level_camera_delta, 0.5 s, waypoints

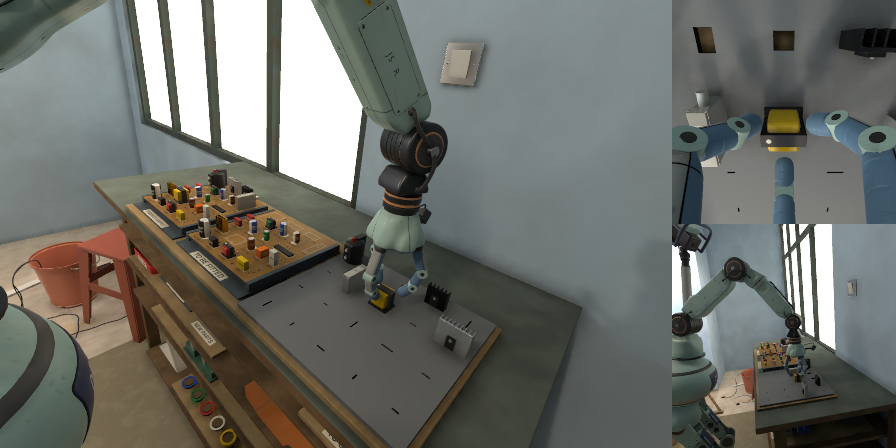R 121 334 474, 0 100 -1, 29 -1 -96, 44, tips 0 -30 147, 26 15 146, -26 15 147. Base. Camera 1197, 4 42 91, 100 -9 0

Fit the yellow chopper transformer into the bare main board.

R500510501500500500492t500506500i495497500m506497500 B500500500
